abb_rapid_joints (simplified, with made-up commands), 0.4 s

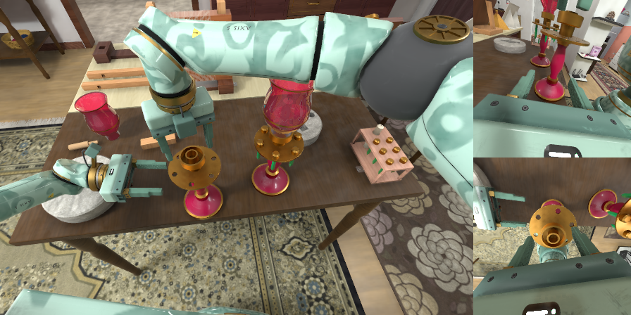R joints 101 -14 -97 70 -115 102 21, 420 142 234, 0 0 -100, 51 -86 0, 74. L joints 26 59 -52 83 -40 72 -140, 411 235 110, 17 -98 -11, -99 -17 0, 66. Torso joints 346. Base. Camera 137 9 598, 59 7 -80, 12 -99 0
T_ROB_R: MoveAbsJ [100.6,-13.8,-96.6,69.8,-115.0,101.8,20.9], v10, fine, tool0;
T_ROB_R: g_MoveTo 74.3;
T_ROB_L: MoveAbsJ [25.7,59.2,-51.7,83.3,-40.0,71.9,-139.8], v10, fine, tool0;
T_ROB_L: g_MoveTo 65.9;
Set_torso [345.6];
Set_base [0.0,0.0,0.0];

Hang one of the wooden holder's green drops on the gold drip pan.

T_ROB_R: MoveAbsJ [106.1,0.4,-92.3,93.5,-115.3,102.9,29.8], v300, fine, tool0;
T_ROB_R: g_MoveTo 56.3;
T_ROB_L: MoveAbsJ [25.9,59.0,-51.8,83.0,-40.2,72.1,-139.9], v10, fine, tool0;
Set_base [0.1,0.1,0.0];
